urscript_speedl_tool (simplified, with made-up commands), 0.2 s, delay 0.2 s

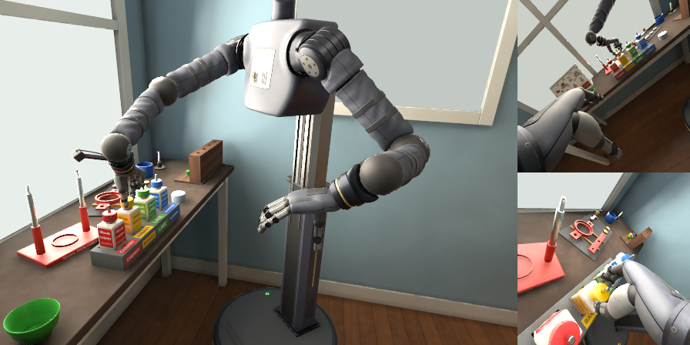R -385 427 920, 0 100 1, -13 -1 99, 30, tips 14 25 124, 24 70 125, 5 68 124, -10 42 56, -22 42 51. L 81 347 602, -25 96 8, 92 26 -29, 96, tips 15 12 123, 21 -106 124, 4 -106 125, -13 -107 122, -28 -104 102. Base. Camera 1362, 1 33 94, 100 -4 0

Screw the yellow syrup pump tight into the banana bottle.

right: speedl(in_tool([0.001, 0.001, 0.002, 0.01, -0.04, -0.83]), a=5)
right: rq_move(170)
right: set_thumb([-0.007, -0.050, 0.008])
right: set_index([0.003, 0.032, 0.004])
right: set_middle([0.000, 0.024, 0.004])
right: set_ring([0.000, 0.000, 0.000])
right: set_little([0.000, 0.000, 0.000])
left: speedl(in_tool([0.000, 0.000, 0.000, 0.00, 0.00, 0.00]), a=5)
left: rq_move(0)
left: set_thumb([0.000, 0.000, 0.000])
left: set_index([0.000, 0.000, 0.000])
left: set_middle([0.000, 0.000, 0.000])
left: set_ring([0.000, 0.000, 0.000])
left: set_little([0.000, 0.000, 0.000])
set_base([0.000, 0.000, 0.00])
